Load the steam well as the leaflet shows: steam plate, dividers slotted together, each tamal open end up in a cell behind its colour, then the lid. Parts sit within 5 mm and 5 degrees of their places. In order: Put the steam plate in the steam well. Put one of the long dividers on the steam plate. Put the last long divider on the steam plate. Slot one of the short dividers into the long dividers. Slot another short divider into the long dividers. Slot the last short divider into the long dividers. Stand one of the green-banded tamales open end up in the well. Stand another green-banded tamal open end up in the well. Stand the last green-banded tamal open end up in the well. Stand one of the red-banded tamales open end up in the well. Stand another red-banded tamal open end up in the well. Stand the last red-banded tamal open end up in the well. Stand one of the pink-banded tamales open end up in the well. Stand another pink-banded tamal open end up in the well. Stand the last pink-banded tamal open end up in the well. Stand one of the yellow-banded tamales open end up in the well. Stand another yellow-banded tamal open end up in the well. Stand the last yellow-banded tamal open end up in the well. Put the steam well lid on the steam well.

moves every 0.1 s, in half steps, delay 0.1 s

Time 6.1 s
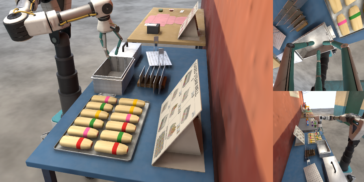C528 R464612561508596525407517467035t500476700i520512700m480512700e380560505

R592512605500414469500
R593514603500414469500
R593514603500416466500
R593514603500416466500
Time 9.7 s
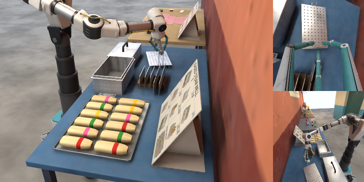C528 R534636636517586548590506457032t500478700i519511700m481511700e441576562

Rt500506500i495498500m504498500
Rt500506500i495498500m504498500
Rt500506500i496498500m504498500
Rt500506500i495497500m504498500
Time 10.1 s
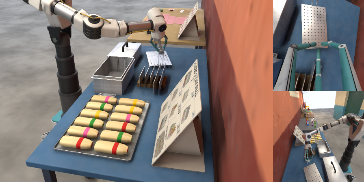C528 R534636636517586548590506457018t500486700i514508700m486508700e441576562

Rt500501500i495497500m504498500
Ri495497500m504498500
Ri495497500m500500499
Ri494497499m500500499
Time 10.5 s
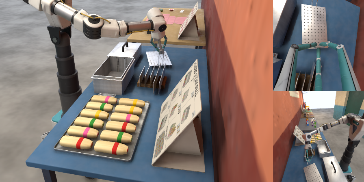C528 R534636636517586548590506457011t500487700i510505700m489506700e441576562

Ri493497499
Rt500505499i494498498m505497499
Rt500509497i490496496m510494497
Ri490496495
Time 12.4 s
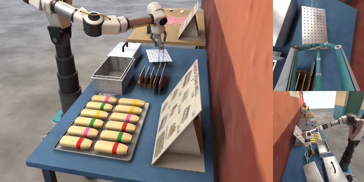C528 R533625635517587547590506456004t500492698i504500699m488507699e442570557

R448408447499504504500t500516494
R437420438499506507500i476493489
R432428434499506507500
R428438430499506507500
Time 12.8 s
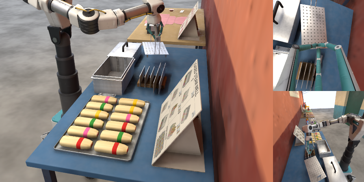C528 R525610625517588545588507453003t500493698i504501699m489507699e437564545

R426442429499506507500
R423448427498506506500
R422452425498506506500
R420458424496506507500
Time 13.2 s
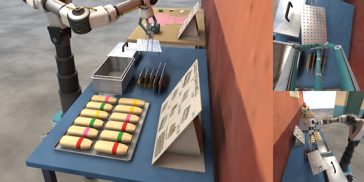C528 R514602614516589543586508450003t500493698i504501699m489507699e430561536

R420462424498508509500
R422464422498508509500i477494490m526483487
R420468421498508509500
R420472421496506507500
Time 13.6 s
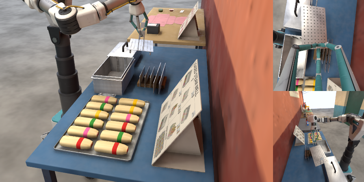C528 R501596601515591540583510446003t500493698i504501699m488507699e420559525

R417476421498506506500
R417480421498506506500t499514494i477488488
R416484420498508506500
R419490420496508507500
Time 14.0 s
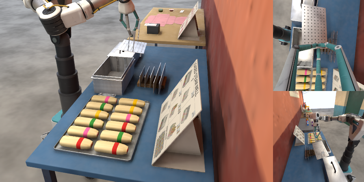C528 R487593587514592537581511442003t500493698i504501699m488507699e407556515

R419494420496508507500
R417498421496508507500
R419502423496508507500
R425508428498508506500
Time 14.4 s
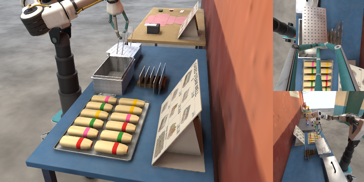C528 R473592573512594533577512438003t500492698i504500698m489507699e392554508

R433510437498506506500
R450510454499504504500t499515494i478489488m527484487
R466506469
R483502486
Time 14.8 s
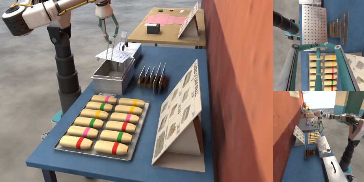C528 R461594561511595530574513434004t500492698i504500698m489507699e377553504

hold
hold
hold
hold
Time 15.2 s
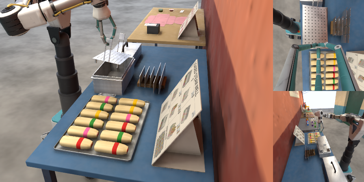C528 R459595558510595530574513434004t500492698i504499698m489507699e375553503

hold
R499496504
hold
hold
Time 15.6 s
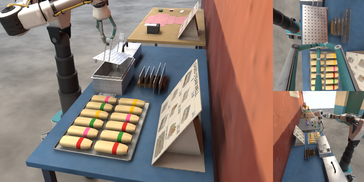C528 R459595559510595530574513434004t500492698i504499698m489507699e375553503

R499500504503500500500
R499504504
R499512504504500501500
R499518504
R499524504503500503500
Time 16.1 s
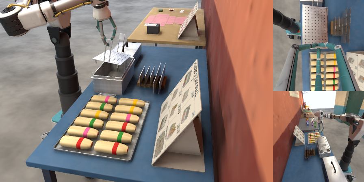C528 R459596559510595531574513434004t500492698i504499698m489507699e375553503

R499528504503500503500
R499528504
R499526504503502500500t499515495i478490489m528484487
R500522503503504500500
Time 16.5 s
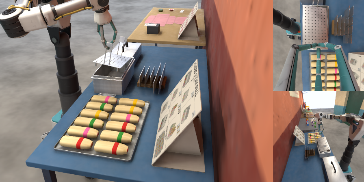C528 R459602559508595531574515434003t500492698i504499698m489507699e374556504

R500518503501506498500
R500516503501506498500
R499516504501506498500
R498520506501506498500
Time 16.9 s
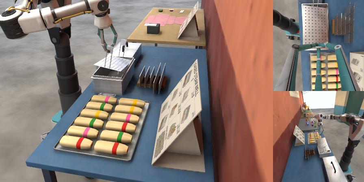C528 R460605559510595531572515432004t500492699i504499698m489507699e373557503

R496522507
R496520507503502497500
R498514506503500497500
hold
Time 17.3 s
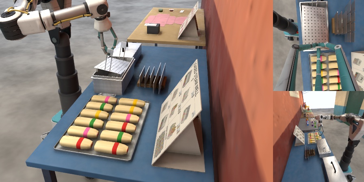C528 R460609560511595531571514431004t500492699i504499698m489507699e372557504

R499502504
R499498504501500498500
hold
hold
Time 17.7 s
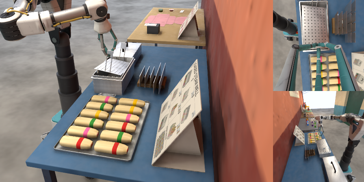C528 R460611560512594531571514431004t500492699i504499698m489507699e371558504

R497498503500500497500
R495502506501500496500
R491508508499502492500t499515494i477491488
R487514510499502489500
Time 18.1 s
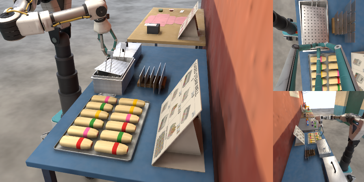C528 R459611560513594530571513431004t500492699i504499698m489507699e370558503

R484520510498502487500
R484526510499500486500t500517493i478490489m527483487
R485530505500500487500i477490489
R486534501502500488500
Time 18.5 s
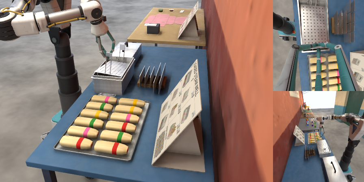C528 R458615561519594528571507430003t500492699i504499698m489507699e365558503

R487536497506500490500
R490538494509500492500
R489540491511500493500
R492538491511500493500
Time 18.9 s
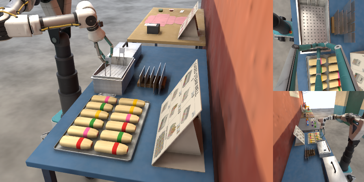C528 R456621560524592530572504430003t500493698i504499698m489507699e358558503

R492536491511500493500
R494530492511500493500
R495526493510500495500
R497522495508500497500
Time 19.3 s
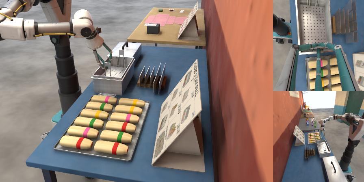C528 R455628558527590535572505431003t500493698i504499698m489507699e352558503

R497522495508502497500
R497522495508502497500
R495520496508500497500
R495518496507500498500m526483487
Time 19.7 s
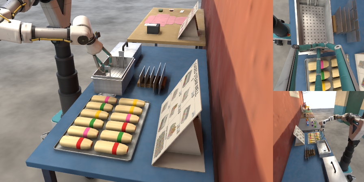C528 R455632557529588538572506430003t500493698i504499698m489507699e350558503

R497514497507500498500
R498508499
R499502502
R499498504503500500500
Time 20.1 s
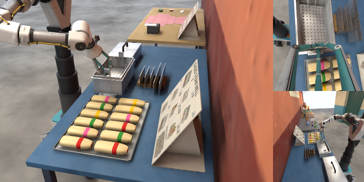C528 R455635556530586540572508431003t500493698i504499698m489507699e348559504

R499498504
hold
hold
R499498504500500500500t500509497i488495495m513491495
R499496504t500499500i500500501m500500501
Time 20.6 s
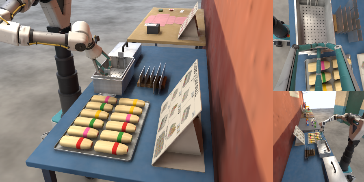C528 R455635556530586541572508431003t500493698i504499698m490507699e348559504

Ri501500500m499500500
Rt500499500i501501500m499501500
Rt500499499i501501499m499501499
Rt500498500i502501500m498501500
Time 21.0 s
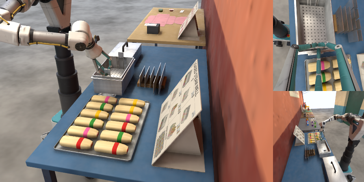C528 R455635556530586541572508431008t500490699i506500699m487508699e349559504

Rt500492500i511508500m492504500
R499494502t500492501i511509500
R499482502i507507500m496501500
R500468503t500501501i499502501m502498501
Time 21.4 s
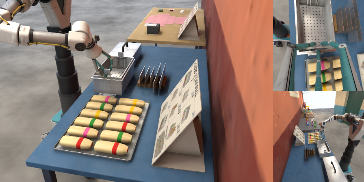C528 R455635556530586541572508431027t500482699i517508699m480512699e348559504

R500450503
R505438507500504503500i498499500m504498500
R522442511502518513500t500503499i496498499m504498499
R544454519505536522500t500500499i500499500
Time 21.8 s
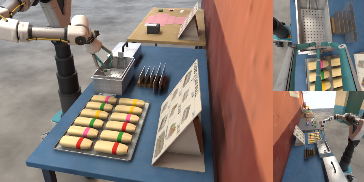C528 R455627556530586541571509430022t500484700i514508700m484509700e348557503

R569474527507556532500t500499500m501499500
R585486530507568538500e614532508
R592496534507576541500i500501500
R594502535506580539500
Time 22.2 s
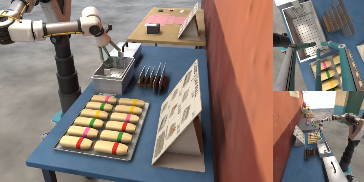C528 R466623560525590536543523413020t500483700i514508700m485508699e362561504

R595506537504584538500
R595508537503584537500
R595510537501586535500
R594514535500586534500
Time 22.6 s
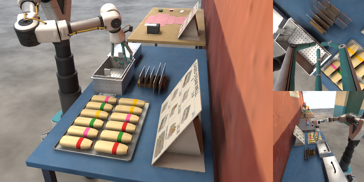C528 R482625565519594528492530405020t500483700i514508700m485508699e384566508

R594516535498586530500
R594518535497586529500
R594518535496588526500
R592520537495588525500
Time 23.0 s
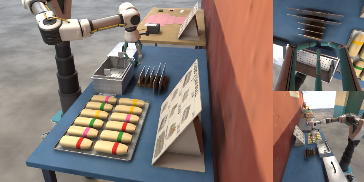C528 R498629570513597520443524421020t500483700i514508700m485508699e405567517

R594522535493588523500
R595524537490588521500
R594528535489588519500
R594530535489588517500
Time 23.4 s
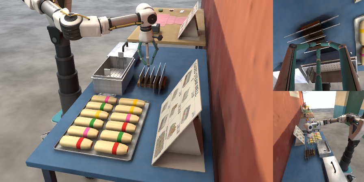C528 R513633574507599511409511460020t500483700i514508700m485508699e424567531

R591534535488588514500
R586536534488584511500
R566536527488564508500
R543530518492542503500
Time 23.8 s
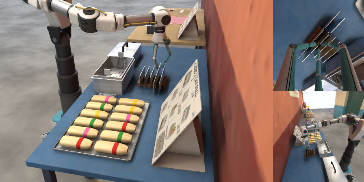C528 R528639579500600504400500508020t500483700i514508700m485508699e440564550

R519518508494520500500
R506508502
hold
hold
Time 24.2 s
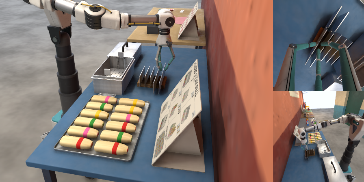C528 R532643581499600501402499522020t500483700i514508700m485508699e445563560

hold
hold
R496508502
R494518500498502499500
R494532500
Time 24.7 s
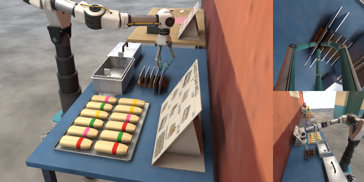C528 R532643580500600500402500521020t500483700i514508700m485508699e445563560

R496538499
R497536500
R499526502
R497514503
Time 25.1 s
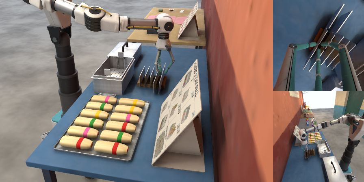C528 R532649580500600500403500522020t500483700i514508700m485508699e445566561

hold
hold
Rt500503500i497498500m502499500
Rt500505500i496497500m504498500
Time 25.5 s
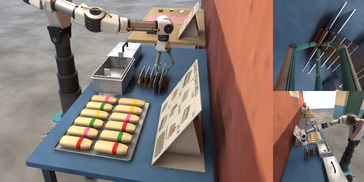C528 R532651580500600500403500522020t500484700i514508700m485508699e445567561

Rt500505500i496497500m504498500
Rt500505500i495497500m504498500
Rt500505500i495497500m504498500
Rt500505500i495497500m504498500
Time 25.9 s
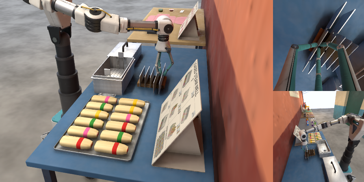C528 R532651580500600500403500522009t500490700i509505700m490506699e445567561

Rt500501500i499499500m504498500
Rm504497500
Rt500500499m505497500
Rt500505498i494496497m504497498
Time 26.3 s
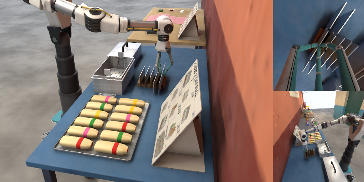C528 R532651580500600500403500522003t500491700i507504700m494504700e445567561

Rt500512496i486492494m511493494
Rt500517493i479488490m518489490
Rt500518493i479487490m520488490
Rm519488490
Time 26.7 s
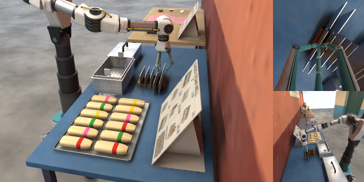C528 R532651580500600500403500522000t500493699i504503699m496503699e444567561

hold
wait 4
R497496500
hold
hold
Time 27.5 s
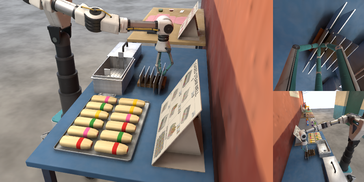C528 R532651580500600500403500522000t500493699i504503699m496503699e444567561

R497496503
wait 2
R497482503
R497462503
R495434503
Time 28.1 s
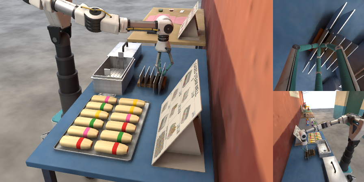C528 R532651580500600500403500522000t500493699i504503699m496503699e444567561

R487412502
R464396506
R440388509
R412394514502500501500
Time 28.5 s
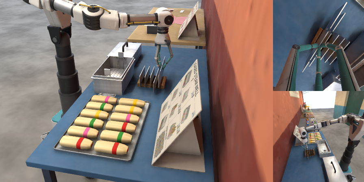C528 R530638580501600500403501522000t500493699i504503699m496503699e443562555

R398400515
R386412516503500503500
R384418516
R378426517e446482430
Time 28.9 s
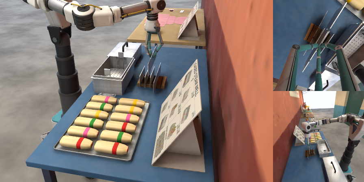C528 R515622582501600500403501522000t500493699i504503699m496503699e435559541

R374432518e446462430
R370440520502500504500e444454431
R367448520e443462438
R364460521e439462440
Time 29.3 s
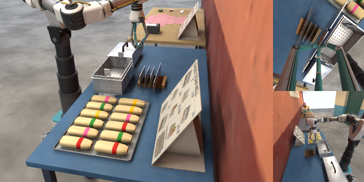C528 R494610584501600501403501522000t500493699i504503699m496503699e426554529

R363474522503500503500e434472441
R366496522
R372520520505500504500
R396550517
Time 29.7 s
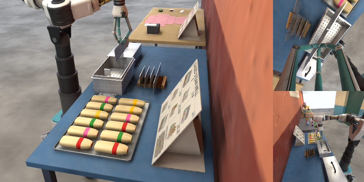C528 R472606588501600502403501522000t500494699i504503699m496503699e415549519

R423570513
R455572509
R478558507
R492536503
